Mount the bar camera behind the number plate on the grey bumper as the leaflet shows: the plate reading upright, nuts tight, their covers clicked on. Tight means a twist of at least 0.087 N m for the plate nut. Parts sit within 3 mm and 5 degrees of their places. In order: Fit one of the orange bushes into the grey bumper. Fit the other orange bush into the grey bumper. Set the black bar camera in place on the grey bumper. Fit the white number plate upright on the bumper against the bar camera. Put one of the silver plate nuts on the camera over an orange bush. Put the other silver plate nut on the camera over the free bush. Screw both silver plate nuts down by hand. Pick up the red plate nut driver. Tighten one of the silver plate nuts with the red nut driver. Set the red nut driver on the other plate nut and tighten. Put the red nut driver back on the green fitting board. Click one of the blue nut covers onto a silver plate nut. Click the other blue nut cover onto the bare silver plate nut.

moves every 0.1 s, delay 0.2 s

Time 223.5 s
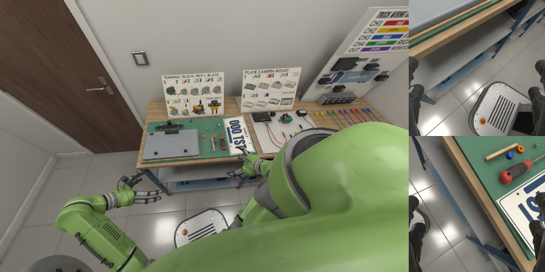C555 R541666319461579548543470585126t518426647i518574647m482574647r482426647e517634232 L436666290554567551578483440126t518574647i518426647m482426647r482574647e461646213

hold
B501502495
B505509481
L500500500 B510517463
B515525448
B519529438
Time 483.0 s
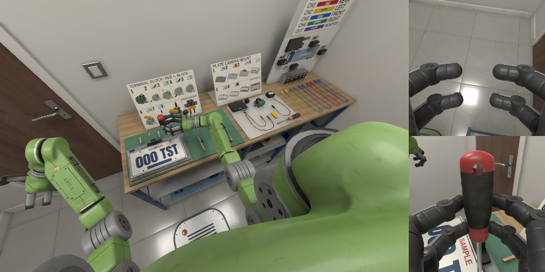C555 R449639357400506496496500600024t518481645i518522648m482519646r482484646e533626287 L346639273440571463448500585030t518523630i518477631m482477630r482523630e430628244

R501498497500517501500t500525489i501458476m501461477r502532484
Ri501458476m501461477r502531485
Ri501458476m501461477r502531485
Ri501458476m501461476r502531485
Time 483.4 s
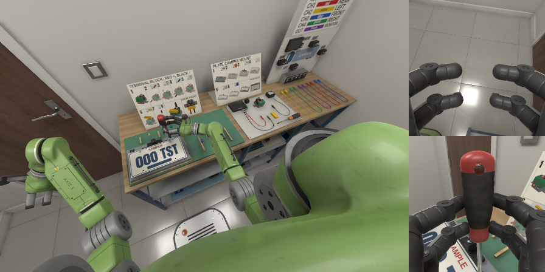C555 R449639357402505519519500598024t518482645i518522648m482519646r482485645e536628273 L346639273440571463448500585030t518523630i518477631m482477630r482523630e430628244

R501498499500502500500i501458476m501461476r502531485
R501498499t500524489i501458475m501460475r502531485
Ri501458475m501460475r502531485
R500498499500504500500i501458475m501461475r502531485
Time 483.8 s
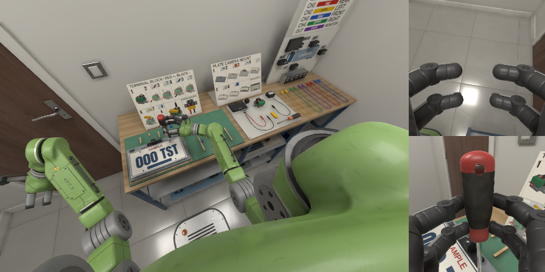C556 R449639356402505519519500598024t518481645i518522648m482519646r482485645e537628272 L346639273440571463448500585030t518523630i518477631m482477630r482523630e430628244

R500498498500509500500i501458475m501461475r502531485
R500498497500513501500i501458475m501461475r502530485
R500499497501515501500i501458475m501461476r502530486
R501498497501513500500i501458475m501461476r501530486
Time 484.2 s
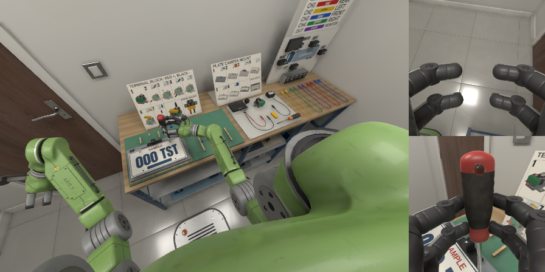C556 R449639356403506525525500597024t518481645i518522648m482519646r482485645e537628270 L346639273440571463448500585030t518523630i518477631m482477630r482523630e430628244

R501498498500508500500i501458475m501460475r501530486
Rt500524490i501458475m501460475r501530486
Ri501458475m501460475r501530487
Ri501458475m501460475r501530487
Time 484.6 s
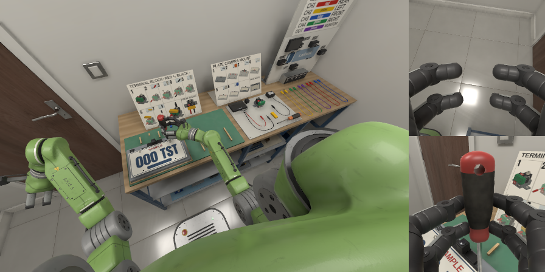C555 R449639356407505537537500593024t518482645i518522648m482519646r482485645e539628263 L346639273440571463448500585030t518523630i518477631m482477630r482523630e430628244

R501498499500500500500i501458475m501460475r501530487
R501499500500494500500i501458475m501460475r501530487
R502498501500490501500i501458474m501460474r501530486
R502498501500489501500i501457473m501459473r501530486
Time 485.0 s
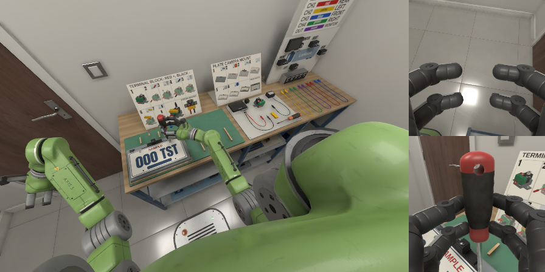C555 R449639356406506535535500594025t517481645i518522648m482519646r482485646e539628264 L346639273440571463448500585030t518523630i518477631m482477630r482523630e430628244

R501498501500492500500i501458474m501460474r501531485
R501497500i501459476m501461475r501532485
R501495498t501527488i501460476m501462476r501533484
R501493498
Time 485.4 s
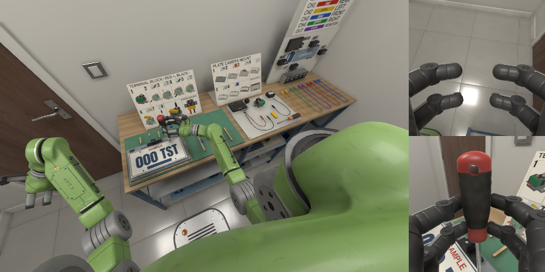C556 R449639357402505521521500598025t517479647i518520646m482517645r482483647e537628270 L346639273440571463448500585030t518523630i518477631m482477630r482523630e430628244

R501490499501500501500
R501487499
R502483500501502501500t501528486i500461479m500465481r500537478
R504483500501505500500
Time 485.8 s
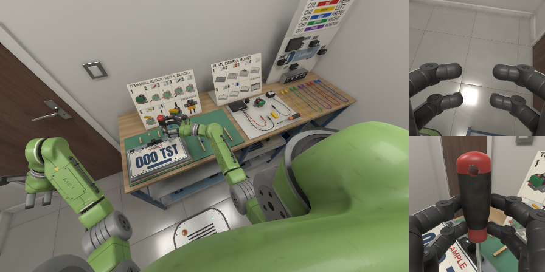C556 R449638356402506521521500598025t518479647i518520646m482517645r482483647e537628270 L346639273440571463448500585030t518523630i518477631m482477630r482523630e430628243

R508492503499509500500
R511493509499516501500
R515496514500522500500
R518496518500527500500
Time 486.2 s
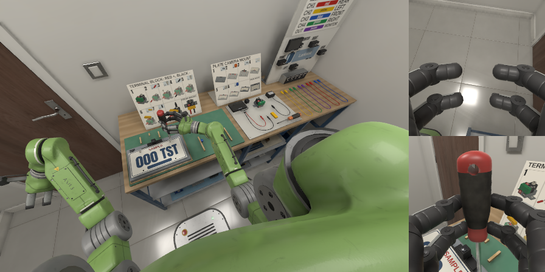C555 R451632359405505530530500595025t518480646i518520646m482518645r482483647e538627269 L346639273440571463448500585030t518523630i518477631m482477630r482523630e430628244

R521494520500531500500
R522494521500534500500
R520492524499528498500e502473497
R515491530497514494500e493475513 Le500501501
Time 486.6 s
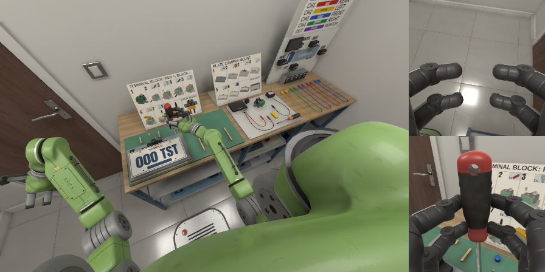C555 R459630368423505564564500577025t518480646i518520646m482518645r482483647e541625259 L346639273440571463448500585030t518523630i518477631m482477630r482523630e430628244

R509492534494499490500e487489527
R502501531490485487500e484506540 Le499504501
R497501525490476486500
R494501518491471486500
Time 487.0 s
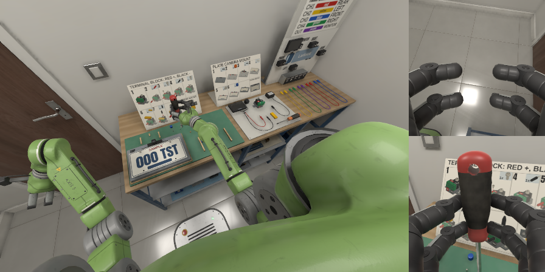C555 R464628381433516573573497568025t518480646i518520646m482518645r482483647e539618264 L346640273440571463448500585030t518523630i518477631m482477630r482523630e430629245

R492502512492470486500
R491503507493470486500
R490504503494470485500
R490506499496470484500
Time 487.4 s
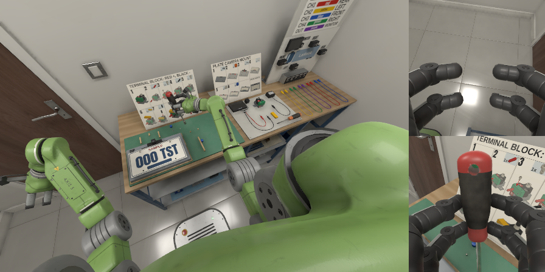C555 R460629387416537539540496591025t518480646i518521647m482518645r482483647e534616285 L346639273440571463448500585030t518523630i518477631m482477630r482523630e430628244

R491506496498471484500
R493508491500471484500
R495508487502471484500
R499509484503471484500
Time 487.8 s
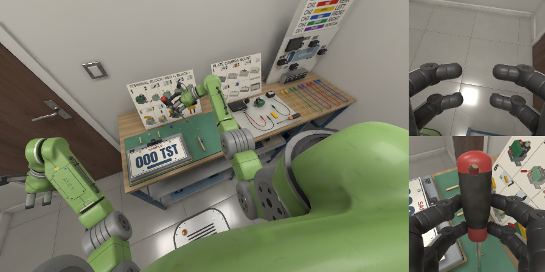C556 R456633385418557501498496600025t518480646i518521647m482518645r482483647e528604308 L346639273440571463448500585030t518523630i518477631m482477630r482523630e430628243

R503510481505471484500
R507511479506471485500
R511513478508470486500
R516514478509470487500
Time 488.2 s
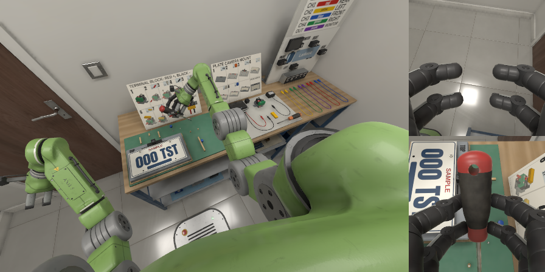C556 R456638378438574474457496590025t518480646i518521647m482518645r482483647e521592320 L346639273440571463448500585030t518523630i518477631m482477630r482523630e430628243

R521515478511471488500
R526517479512471489500
R531518481512471490500t500527487i501461479m501464480r501536479
R536520483512471492500
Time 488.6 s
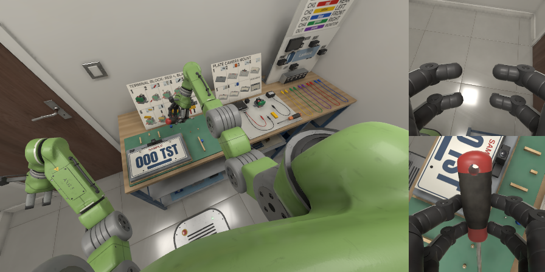C556 R464645369465587465424495564025t518480646i518521647m482518645r482483647e516589320 L346639273440571463448500585030t518523630i518477631m482477630r482523630e430628243

R540522487513470493500
R544524491514470495500
R547525495514470497500
R550527499514470499500
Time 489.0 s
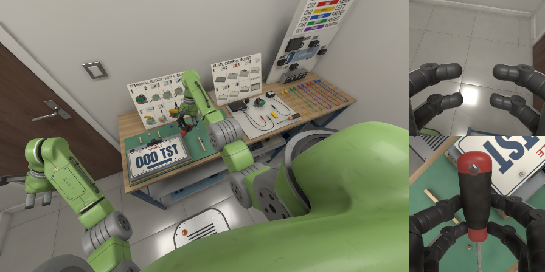C555 R479653364489595472404496526025t518480646i518520647m482518645r482483647e518597312 L346639273440571463448500585030t518523630i518477631m482477630r482523630e430628244

R549527504514471500500
R547527509513473500500
R540527511512477500500
R531529511510482500500e513525487
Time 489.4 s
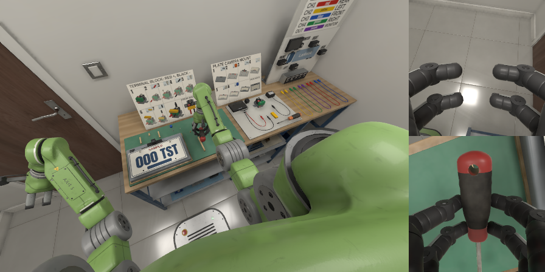C555 R499665365498599489401496484025t518480646i518520647m482518645r482483647e525613302 L346639273440571463448500585030t518523630i518477631m482477630r482523630e430628244

R520531508507488500500
R510530503504494500500
R503526500
R500520499
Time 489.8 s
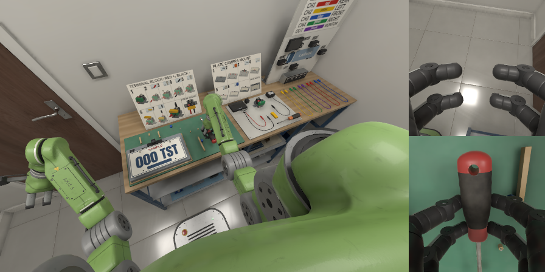C555 R510677370499600499408499461025t518480646i518520647m482518645r482483647e531624297 L346639273440571463448500585030t518523630i518477631m482477630r482523630e430628244

R500513500t500516494i501476491m501478491r501522491
Rt500501500i500497500m500498500r500502500
Rt500499500i500501500m500501500r500499500
Rt500499500m500501500r500499500
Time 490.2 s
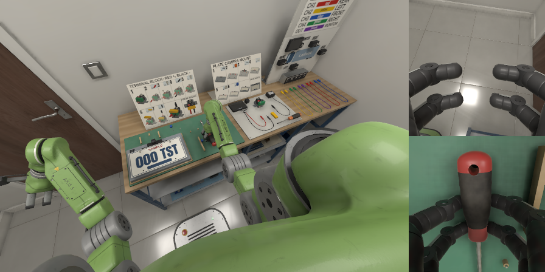C555 R510685370499600500408499461025t518479646i518521647m482518646r482483647e531628296 L346639273440571463448500585030t518523630i518477631m482477630r482523630e430628244

Rt500499499i500501499m500501499r500499499
Rt500498499i500502499m500501499r500498499
Rt500493500i500506500m500507500r500489500
Ri500506500m500508501r500490500
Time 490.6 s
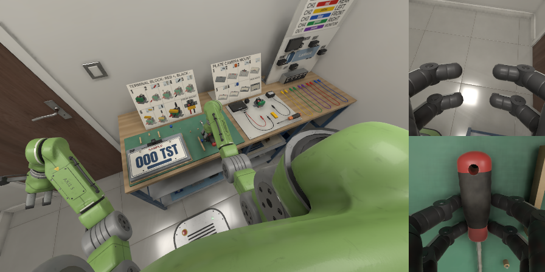C555 R510685370499600500408499461031t518477647i518523647m482521646r482481647e531628295 L346639273440571463448500585030t518523630i518477631m482477630r482523630e430628244

Rt500497500i500504500m500506501r500493500
hold
Rm500501500
hold
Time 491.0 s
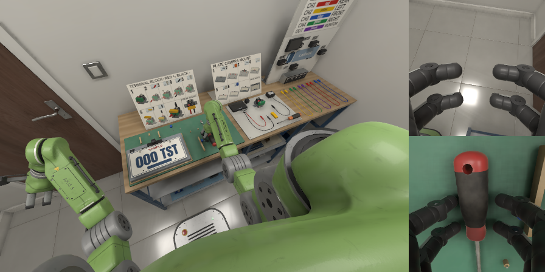C555 R510685370499600500408499461041t518471646i518529647m482528646r482471647e531628295 L346639273440571463448500585030t518523630i518477631m482477630r482523630e430628244

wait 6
R500500500
hold
hold
hold
R501493499
R501485499
R500475499
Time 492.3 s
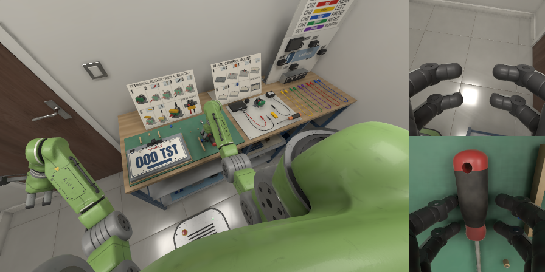C555 R510685370499600500408499461041t518471646i518529647m482528646r482471647e531628296 L346639273440571463448500585030t518523630i518477631m482477630r482523630e430628244

R500470499
R501468499
R501472499
R501483499
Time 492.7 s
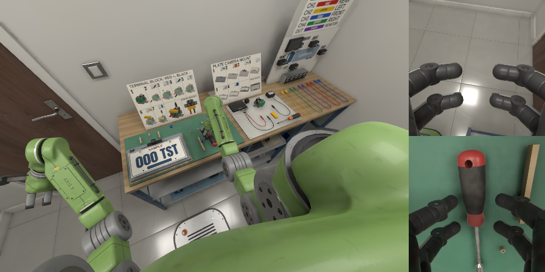C555 R510676370499600501408499461041t518471646i518529647m482528646r482471647e531625296 L346639273440571463448500585030t518523630i518477631m482477630r482523630e430628244

R500493499
hold
hold
Rm500501500
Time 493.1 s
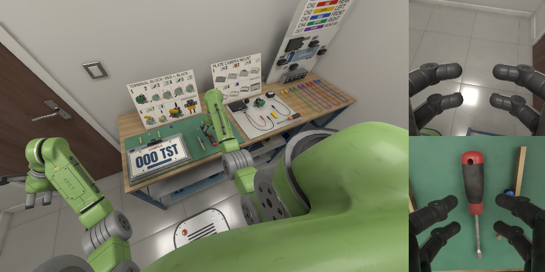C555 R510669370499600501408499461041t518471646i518529647m482528646r482471647e531622297 L346639273440571463448500585030t518523630i518477631m482477630r482523630e430628244

Rt501493502i500506502m500507502r500494502
Rt501481504i500521504m500521504r500479504
Rt500467503i500536502m500536502r500464502
Rt500466499i500535498m500537498r500462498
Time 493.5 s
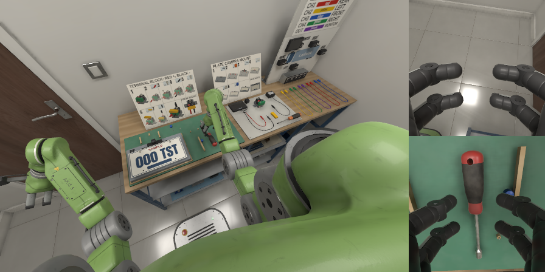C555 R510669370499600500408499461048t518468648i518532648m482532648r482468648e531622297 L346639273440571463448500585030t518523630i518477631m482477630r482523630e430628244

Rt500474497i500526496m500526496r500474496
R501499499500500499500t500487497
Rt500494498
hold
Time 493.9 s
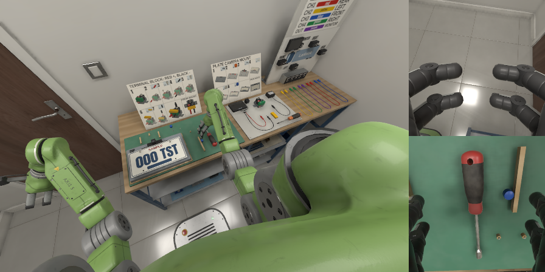C555 R510669370499600500408499461125t519429648i518570648m482571648r482429648e531622297 L346639273440571463448500585030t518523630i518477631m482477630r482523630e430628244

R500500499500501501500t500504500i500498500m500498500r500502500
R498501498498506502500t500513500i500492500m500492500r500508500
R495503496496513504500i500489500m500488500r500511500
R492505495494521506500t500509499i500490499m500489499r500510499
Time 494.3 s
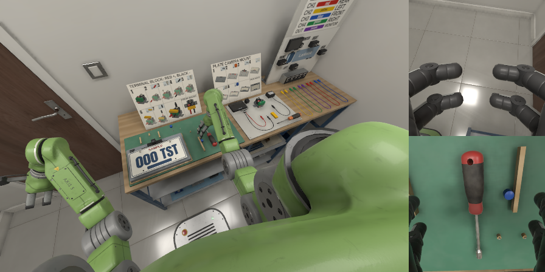C555 R510669370499600500407499462126t519429647i518572647m482572647r482428647e531622297 L346639273440571463448500585030t518523630i518477631m482477630r482523630e430628244

R490507493492527508500t500506499i500490499m500490499r500510499
R487507492489532509500i500490500m500489500r500510500
R486507492487536510500t500505500i500488500m500488500r500512500
R485508493486537509500t500505500i500488500m500487499r500512500
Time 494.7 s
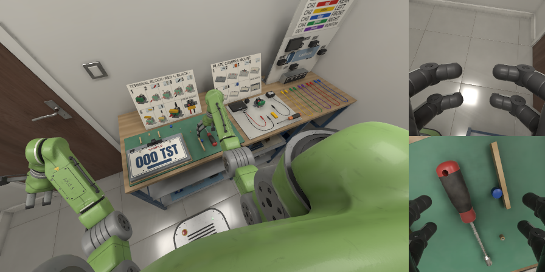C555 R506671368489599492401488494099t518442646i518558647m482557646r482442647e531619298 L346639273440571463448500585030t518523630i518477631m482477630r482523630e430628244

R486508493485537508500t500507501i500489497m500488495r500511497e505498504
R486507494483536508500t500508500i500488491m500487489r500512491e504499506
R487507495482534508500t500508500i500487486m500487486r500513486
R489506497483531506500t500508496i500488487m500489489r500511487
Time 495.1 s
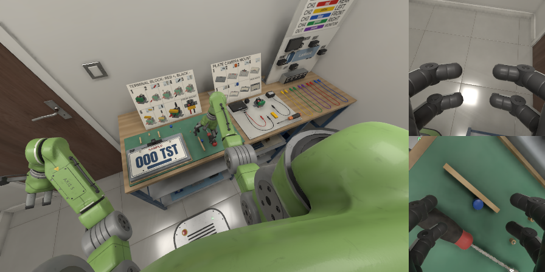C555 R499675365470594483414482547078t518449647i518544645m482541644r482457645e533617300 L346639273440571463448500585030t518523630i518477631m482477630r482523630e430628244

R491506497484527505500t500509492i500490492m500490494r500510492
R493504498486522504500t500509489i500490497m500491498r500510497
R494504497489518504500t500512487i500494499m500494499r500506499
R495503498492514503500t500510492i500495500m500496500r500505500
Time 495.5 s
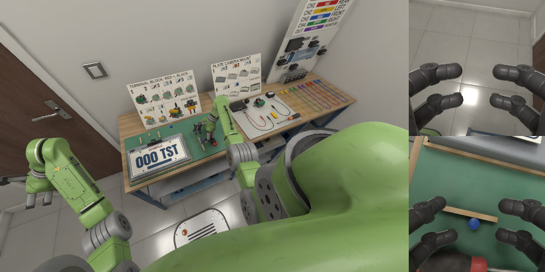C555 R494677364454586477443492582052t518461641i518529631m482527631r482471631e534616302 L346639273440571463448500585030t518523630i518477631m482477630r482523630e430628244

R497503498494510502500t500508496i500497500r500503500
R499500499496506501500t500506499
Rt500505499
Rt500505499i500499499m500499499r500501499
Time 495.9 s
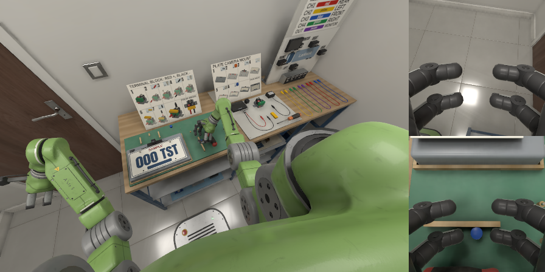C555 R492679363447581476459500591033t518473631i518522631m482522631r482477631e535616302 L346639273440571463448500585030t518523630i518477631m482477630r482523630e430628244

Rt500505499i500496498m500496498r500504498
R501501499t500502500i500499500m500499500r500501500
R501507499501499501500i500501501m500501501r500499501
R502514499i500502501m500502501r500498501
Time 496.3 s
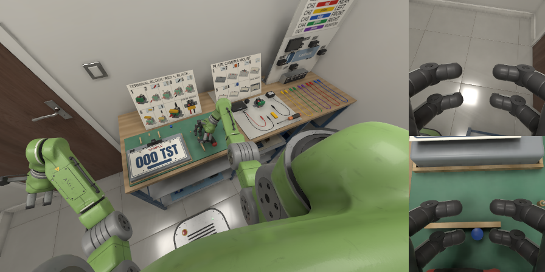C555 R492679363447581476460501592025t518479630i518520630m482520630r482480630e535616302 L346639273440571463448500585030t518523630i518477631m482477630r482523630e430628244

R502517499501500501500
R502516500
R501513500
R500509499
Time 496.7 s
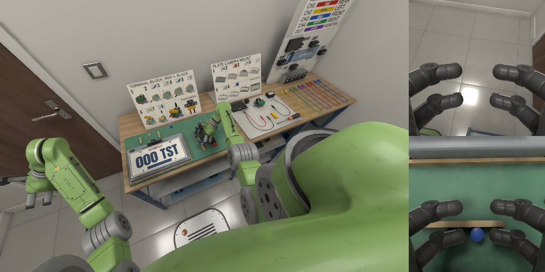C555 R492684363446581476460500592026t518479630i518521631m482521631r482478631e536618303 L346639273440571463448500585030t518523630i518477631m482477630r482523630e430628244

R500505498
hold
hold
Rt500503500i500497500m500497500r500502501
